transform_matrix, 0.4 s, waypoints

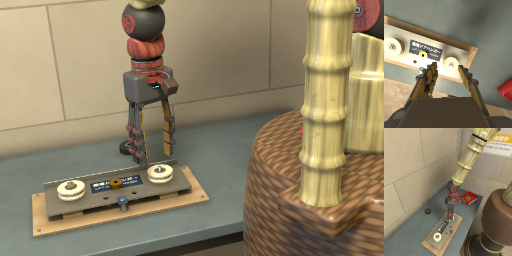R 476 67 103, 1 0 -100, -5 -100 0, 59. Camera -308 605 557, 71 -58 -39, -65 -76 -5
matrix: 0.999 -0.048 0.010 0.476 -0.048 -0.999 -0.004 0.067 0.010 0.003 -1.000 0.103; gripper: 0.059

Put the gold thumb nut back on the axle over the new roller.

matrix: 0.918 0.396 0.007 0.504 0.396 -0.918 0.000 0.126 0.006 0.003 -1.000 0.104; gripper: 0.054
